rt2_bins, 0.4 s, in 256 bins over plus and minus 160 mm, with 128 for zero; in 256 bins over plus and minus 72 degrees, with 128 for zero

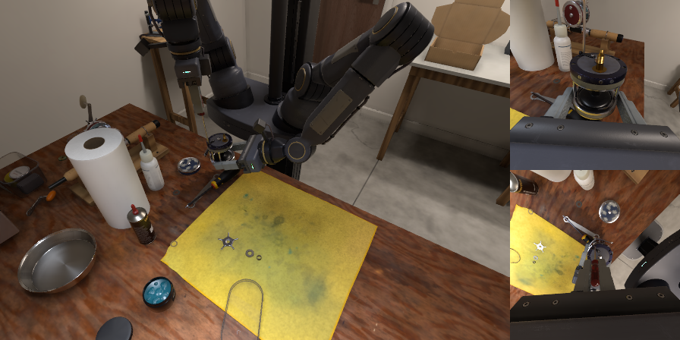R 447 66 240, -2 7 -100, -75 -66 -3, 11. L 412 99 72, 30 -89 -34, -95 -32 0, 69. Base. Camera 863 514 594, -60 -41 -69, -56 83 0

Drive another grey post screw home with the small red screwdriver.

0 126 128 128 123 133 37 255 128 128 128 128 128 128 117 128 128 128
